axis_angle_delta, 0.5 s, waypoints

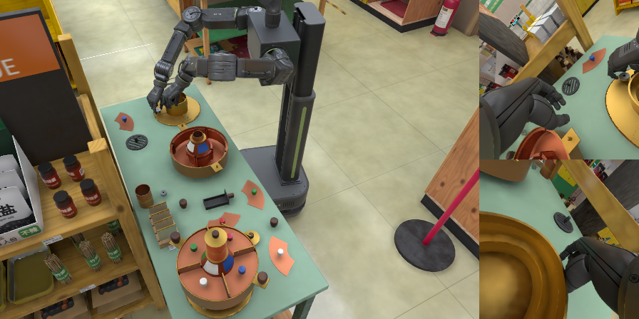R 585 -33 31, 3 0 -100, 64 77 2, 16, tips 12 20 104, 15 60 105, 6 38 58, -9 34 52, -18 34 47. L 506 120 174, 0 0 -100, -98 -20 0, 16, tips 13 -25 105, 20 -54 105, 5 -53 105, -9 -34 56, -18 -33 50. Base. Camera 453 1388 1170, -13 -66 -74, -98 18 1

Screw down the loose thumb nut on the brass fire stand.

right position: 0.1 0.0 0.0; rotation: -0.47 0.88 -0.05 0.4; gripper: 0.1; thumb: -0.7 1.5 -0.1; index: 0.8 -1.5 -0.2; middle: 0.0 0.0 -0.1; ring: 0.0 0.0 -0.1; little: 0.0 0.0 -0.1
left position: 0.0 0.0 0.0; rotation: 0.95 0.32 0.02 0.1; gripper: 1.6; thumb: 0.0 0.0 0.0; index: 0.0 0.0 0.0; middle: 0.0 0.0 0.0; ring: 0.0 0.1 -0.1; little: 0.1 0.0 -0.1
base: 0.0 0.0 0.0
